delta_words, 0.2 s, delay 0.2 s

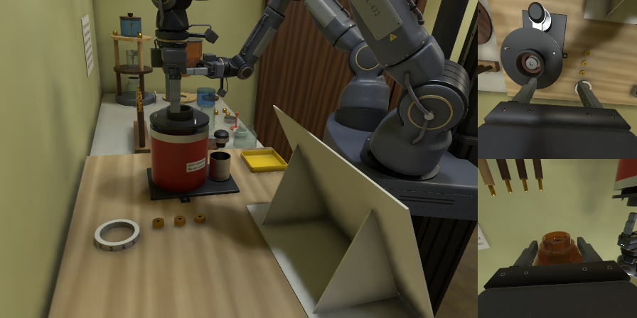R -164 208 1091, -85 0 -53, 53 0 -85, 79. L -136 219 757, 0 100 0, 29 0 -96, 82. Base. Camera 470, 3 42 91, 100 -7 0

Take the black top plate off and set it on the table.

R right 0 tipaway 0 close 2 L right 6 down 1 away 68 tipaway 0 B500500500
